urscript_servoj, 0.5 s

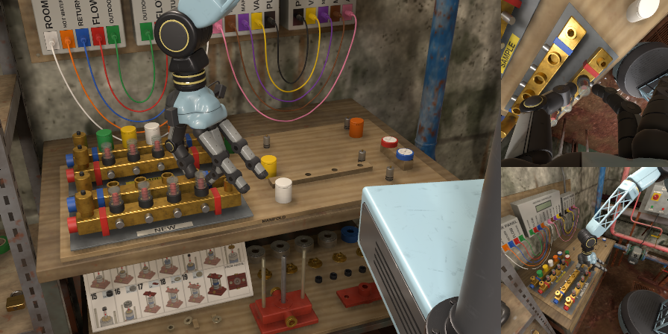R joints -14 53 34 97 -39 46 -163, 606 422 116, -3 -4 -100, -63 -77 5, 26, tips 0 -26 176, 30 125 157, 0 24 178, -30 125 157. Torso joints 589. Camera -328 396 630, 88 -7 -48, -9 -100 -2
servoj([-0.2461, 0.9197, 0.5976, 1.6849, -0.6853, 0.8105, -2.8526])
rq_move(211)
set_thumb([0.000, -0.026, 0.176])
set_index([0.030, 0.125, 0.157])
set_middle([0.000, 0.024, 0.178])
set_ring([-0.030, 0.125, 0.157])
set_torso([0.589])

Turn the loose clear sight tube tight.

rq_move(252)
set_thumb([0.000, -0.011, 0.173])
set_index([0.030, 0.127, 0.155])
set_middle([0.000, 0.005, 0.172])
set_ring([-0.030, 0.127, 0.155])
